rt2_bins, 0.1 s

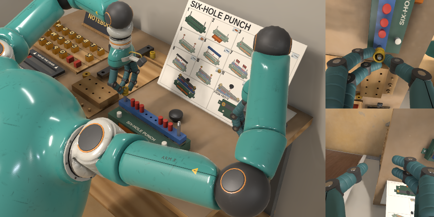R 381 -413 213, 0 0 -100, -25 97 0, 40, tips 0 -29 146, 12 28 146, -12 28 146. L 370 36 110, 0 0 -100, -99 -13 0, 6, tips 0 14 145, 12 -15 146, -12 -3 145. Base. Camera -308 -796 909, 55 54 -64, 71 -71 1

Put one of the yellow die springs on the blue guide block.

0 128 128 128 128 128 128 173 128 128 128 128 128 128 128 128 128 128 128 123 128 128 128 255 128 128 128 128 128 128 128 128 128 128 128 128
